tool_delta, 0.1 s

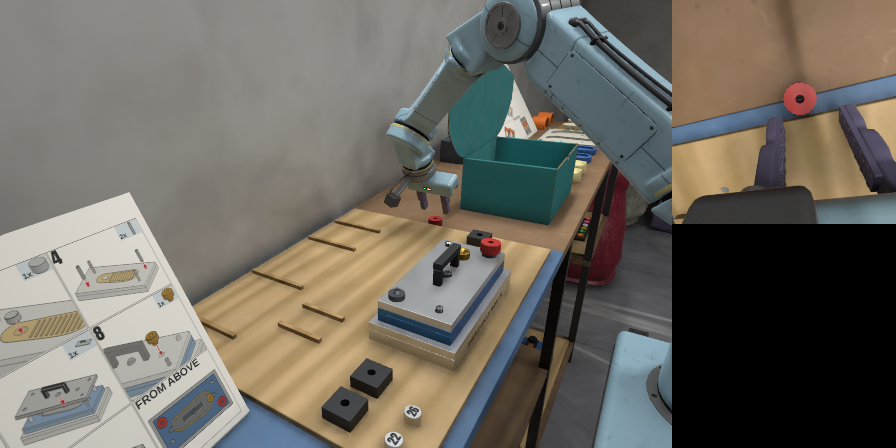R 186 378 955, 24 92 31, 79 0 -62, 42. Camera 432, -2 40 92, 100 5 0

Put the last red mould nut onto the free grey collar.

R501497501501501500500
